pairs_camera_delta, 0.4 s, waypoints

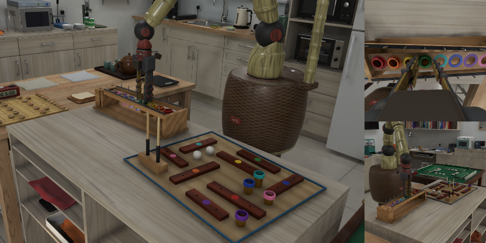R -168 -111 1523, -5 92 39, -76 -29 58, 39. Base. Camera 607, 5 -92 -38

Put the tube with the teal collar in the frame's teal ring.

position x=+36 y=-21 z=-53 rotation rx=+0.0 ry=+0.0 rz=-0.1 grip=+10
